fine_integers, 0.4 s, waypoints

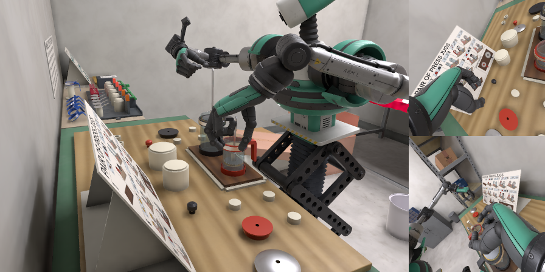R 403 -74 325, -57 73 -37, 79 61 -1, 14, tips 17 27 107, 17 67 108, 7 43 74, -10 40 66, -21 39 59. L 513 322 225, 0 0 -100, -76 65 0, 30, tips 15 -25 124, 24 -69 125, 6 -69 125, -10 -40 66, -22 -39 60. Base. Camera 799 831 466, -38 -85 -36, -92 40 1
40337,-7395,32453,-8833,-17961,-5889,1366,1748,2663,10657,1732,6724,10760,667,4334,7426,-960,4034,6573,-2141,3913,5917,51290,32203,22492,13215,-28477,-45,2972,1543,-2451,12399,2368,-6916,12534,589,-6929,12484,-982,-4043,6586,-2153,-3884,5956,0,0,0

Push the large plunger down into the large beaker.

38132,-4520,30972,-8824,-17974,-5874,1358,1754,2643,10658,1716,6658,10753,667,4336,7437,-961,4034,6579,-2119,3916,5925,51293,32193,22478,13218,-28475,-50,2928,1537,-2449,12400,2365,-6921,12532,595,-6938,12472,-983,-4042,6587,-2129,-3894,5961,-3,7,-1
